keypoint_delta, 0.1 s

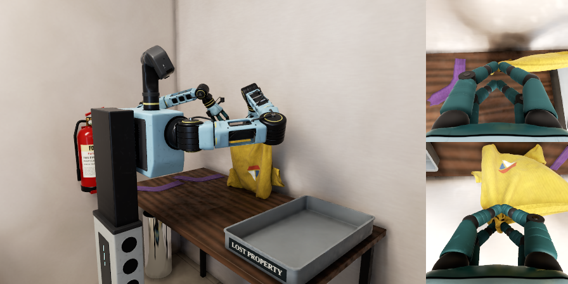R 231 201 1374, 31 81 49, -71 -15 69, 0, tips 18 2 129, 19 12 130, -19 12 131, -19 -5 131. L 62 202 1576, 53 82 22, 56 -15 -82, 0, tips 19 10 131, 19 -5 132, -19 -5 131, -19 5 131. Base. Camera 562, 0 18 98, 100 0 0

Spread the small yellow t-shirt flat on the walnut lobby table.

R480519484494509488488507495t500513492i500479489m500476487r500524485 L481520484489508491489508491t500483492i500526484m500523486r500477486 B500500500
